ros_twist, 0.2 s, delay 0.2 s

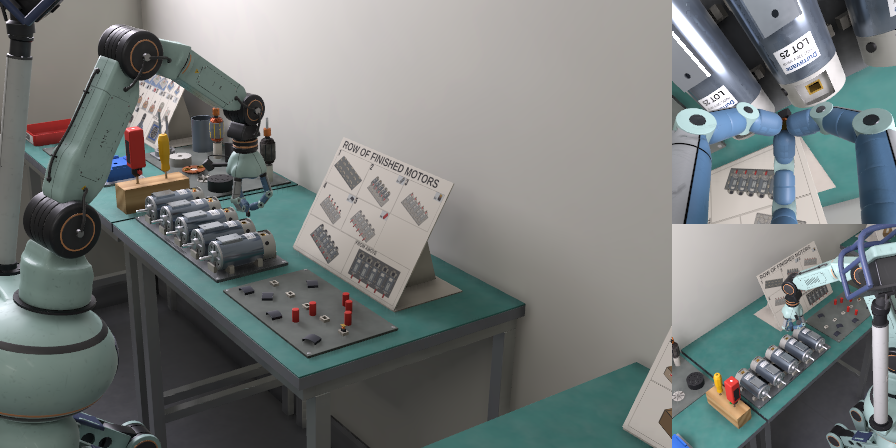R 440 98 915, 1 -1 -100, 87 50 0, 6, tips 0 -11 133, 10 6 132, -9 5 133. Base. Camera -571 -1835 1722, 51 78 -36, 84 -55 0

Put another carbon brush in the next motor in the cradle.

twist: {linear: {x: -0.002, y: 0.011, z: -0.001}, angular: {x: 0.00, y: 0.00, z: 0.00}}
gripper: {position: 0.000}
thumb: {thumb_x: 0.000, thumb_y: 0.000, thumb_z: 0.000}
index: {index_x: 0.000, index_y: 0.000, index_z: 0.000}
middle: {middle_x: 0.000, middle_y: 0.000, middle_z: 0.000}
cmd_vel: {linear: {x: 0.000, y: 0.000}, angular: {z: 0.00}}
